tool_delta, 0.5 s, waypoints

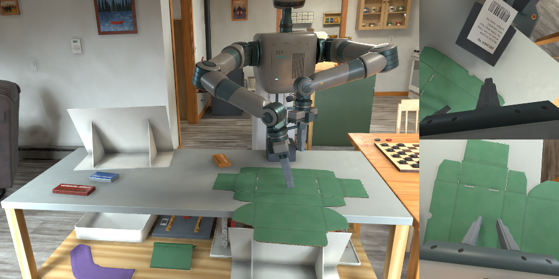R 270 547 1116, 24 97 -4, -19 0 -98, 43. L 363 500 1328, 0 100 0, 82 0 58, 0. Base. Camera 1401, -1 32 95, 100 4 0

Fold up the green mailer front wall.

R482506510500540501500 L505480531501500502500 B500500500
